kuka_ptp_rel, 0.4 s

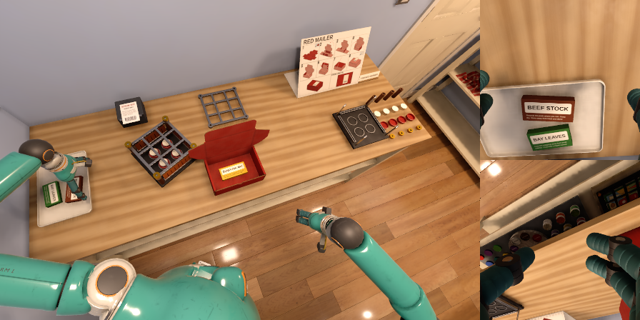R joints 76 75 -43 125 89 -93 -38, 423 -217 230, 31 9 -95, -26 97 0, 46, tips 0 -32 145, 12 32 147, -12 32 147. L joints 70 129 -83 108 111 -69 26, 240 598 156, 0 2 -100, -83 -56 -1, 126, tips 0 72 146, 12 -71 147, -12 -71 147. Torso joints 481. Base. Camera 191 20 974, 40 8 -91, 38 -92 8

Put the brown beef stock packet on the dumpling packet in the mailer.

R: PTP_REL {A1 0.26, A2 0.20, A3 0.24, A4 0.14, A5 0.19, A6 -0.11, A7 0.06}
R: GRIP(46.2)
L: PTP_REL {A1 -0.40, A2 -1.43, A3 -9.71, A4 -16.29, A5 6.61, A6 3.25, A7 -20.37}
SET_torso({t1 -1.1})
